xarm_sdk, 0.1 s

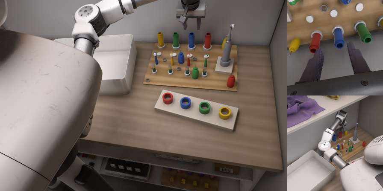R 862 -146 171, 22 3 -97, -20 98 -1, 44. Base. Camera 52 -391 800, 51 36 -78, 40 -90 -16
arm.set_servo_cartesian([862.5, -146.2, 170.8, -179.2, 13.1, -168.6])
arm.set_gripper_position(340)
base.move(0.0, 0.0, 0.0)

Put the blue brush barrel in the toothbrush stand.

arm.set_servo_cartesian([876.4, -141.2, 152.8, -179.2, 13.1, -168.5])
base.move(-0.3, 0.1, 0.0)
